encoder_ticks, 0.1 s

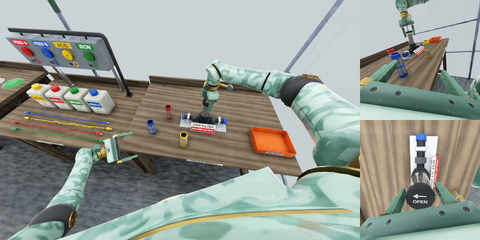R joints 74 43 -84 75 -130 94 105, 531 -306 161, 1 0 -100, -98 18 -1, 73. L joints 24 14 -7 47 138 -110 77, 441 137 84, 5 -100 -7, -90 -2 -44, 110. Torso joints 429. Base. Camera 110 -21 658, 58 -17 -80, -28 -96 0
2889,2538,1091,2904,564,3121,3238,73,2323,2205,1974,2580,3613,795,2925,110,429,0,0,2048

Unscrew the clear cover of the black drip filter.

2868,2534,1128,2902,533,3146,3479,73,2323,2205,1974,2580,3613,795,2924,110,429,0,0,2048
